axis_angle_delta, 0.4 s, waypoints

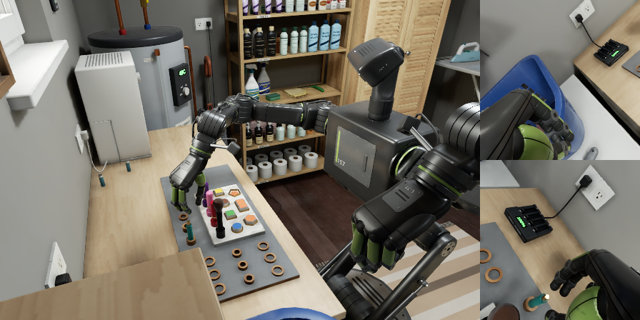R 628 -44 139, -1 0 -100, 94 34 -1, 24, tips 14 27 124, 24 66 125, 6 67 125, -10 40 65, -21 39 59. L 478 421 304, 0 1 -100, -98 19 0, 0, tips 15 -41 123, 24 -49 125, 6 -50 125, -10 -41 61, -22 -40 55. Camera 786 659 674, -34 -80 -49, -91 41 -3

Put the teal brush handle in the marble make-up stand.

right position: 1.4 0.4 -2.1; rotation: -0.02 -0.64 -0.77 0.5; gripper: 2.6; thumb: 0.0 -0.1 0.0; index: 0.0 0.1 0.0; middle: 0.0 0.1 0.0; ring: 0.0 0.0 0.0; little: 0.0 0.0 0.0
left position: -0.1 0.0 0.1; rotation: 0.91 0.01 -0.42 0.1; thumb: 0.1 -0.2 -0.1; index: -0.1 0.1 -0.1; middle: 0.0 0.1 -0.1; ring: 0.0 0.0 0.0; little: 0.0 -0.1 0.0
